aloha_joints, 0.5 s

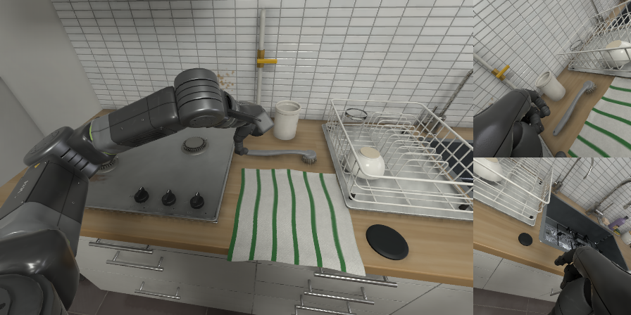R joints 43 111 -36 117 96 -52 18, 372 -465 333, 0 0 -100, 100 0 0, 72, tips 15 -12 123, 15 105 124, 6 43 74, -10 40 67, -22 39 59. L joints 78 54 -56 126 53 -85 55, 482 190 360, 24 -3 -97, -96 13 -24, 39, tips 15 -10 115, 15 -84 116, 6 -44 74, -10 -40 66, -21 -39 60. Torso joints 285. Base. Head 26 38. Camera 90 38 665, 68 34 -65, 44 -90 -2
[1.366, 0.942, -0.974, 2.192, 0.917, -1.492, 0.955, 0.41, 0.015, -0.010, 0.115, 0.015, -0.084, 0.116, 0.006, -0.044, 0.074, -0.010, -0.040, 0.066, -0.021, -0.039, 0.060, 0.743, 1.929, -0.634, 2.044, 1.667, -0.904, 0.314, 0.75, 0.015, -0.012, 0.123, 0.015, 0.105, 0.124, 0.006, 0.043, 0.074, -0.010, 0.040, 0.067, -0.022, 0.039, 0.059, 0.285, 0.000, 0.000, 0.000, 0.453, 0.665]

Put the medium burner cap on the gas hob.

[1.367, 0.939, -0.974, 2.193, 0.916, -1.495, 0.957, 0.41, 0.015, -0.009, 0.115, 0.015, -0.084, 0.116, 0.006, -0.044, 0.074, -0.010, -0.040, 0.065, -0.021, -0.039, 0.059, 0.744, 1.930, -0.638, 2.042, 1.670, -0.902, 0.309, 0.74, 0.015, -0.012, 0.123, 0.016, 0.106, 0.124, 0.006, 0.043, 0.075, -0.010, 0.040, 0.067, -0.021, 0.039, 0.060, 0.285, 0.018, 0.081, -0.094, 0.452, 0.665]
